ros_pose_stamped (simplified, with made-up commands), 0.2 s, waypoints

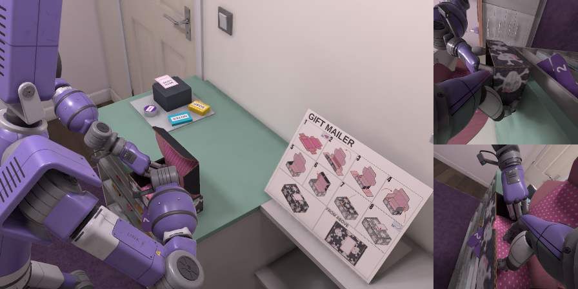R 394 -25 818, 7 -2 -100, 40 92 1, 46, tips 15 17 124, 21 77 126, 4 77 126, -13 78 122. L 437 105 830, 75 2 -67, -2 100 0, 14, tips 16 -36 122, 21 -66 125, 4 -63 125, -12 -62 122. Base. Camera -14 -875 1817, 45 63 -64, 82 -57 1
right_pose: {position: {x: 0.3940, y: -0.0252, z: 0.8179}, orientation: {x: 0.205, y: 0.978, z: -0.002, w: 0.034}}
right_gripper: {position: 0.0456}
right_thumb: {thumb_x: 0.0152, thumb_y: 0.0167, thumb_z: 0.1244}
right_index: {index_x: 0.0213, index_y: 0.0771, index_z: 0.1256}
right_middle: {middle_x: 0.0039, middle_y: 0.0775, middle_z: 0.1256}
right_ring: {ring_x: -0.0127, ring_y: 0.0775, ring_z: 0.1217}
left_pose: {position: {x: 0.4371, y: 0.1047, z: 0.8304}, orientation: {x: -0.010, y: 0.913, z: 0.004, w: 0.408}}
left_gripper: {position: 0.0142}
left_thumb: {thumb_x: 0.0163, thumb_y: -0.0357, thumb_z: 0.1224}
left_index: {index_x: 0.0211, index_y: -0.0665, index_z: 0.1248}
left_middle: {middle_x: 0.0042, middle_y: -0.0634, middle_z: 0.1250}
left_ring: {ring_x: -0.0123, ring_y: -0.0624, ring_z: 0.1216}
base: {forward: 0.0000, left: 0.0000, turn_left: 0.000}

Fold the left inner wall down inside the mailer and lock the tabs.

right_pose: {position: {x: 0.3933, y: -0.0295, z: 0.8048}, orientation: {x: 0.209, y: 0.977, z: -0.009, w: 0.032}}
right_gripper: {position: 0.0489}
right_thumb: {thumb_x: 0.0184, thumb_y: 0.0141, thumb_z: 0.1250}
right_index: {index_x: 0.0203, index_y: 0.0777, index_z: 0.1261}
right_middle: {middle_x: 0.0038, middle_y: 0.0776, middle_z: 0.1256}
right_ring: {ring_x: -0.0129, ring_y: 0.0774, ring_z: 0.1218}
left_pose: {position: {x: 0.4374, y: 0.1070, z: 0.8334}, orientation: {x: -0.010, y: 0.913, z: 0.005, w: 0.408}}
left_gripper: {position: 0.0004}
left_thumb: {thumb_x: 0.0178, thumb_y: -0.0514, thumb_z: 0.1162}
left_index: {index_x: 0.0201, index_y: -0.0534, index_z: 0.1208}
left_middle: {middle_x: 0.0042, middle_y: -0.0534, middle_z: 0.1220}
left_ring: {ring_x: -0.0123, ring_y: -0.0603, ring_z: 0.1216}
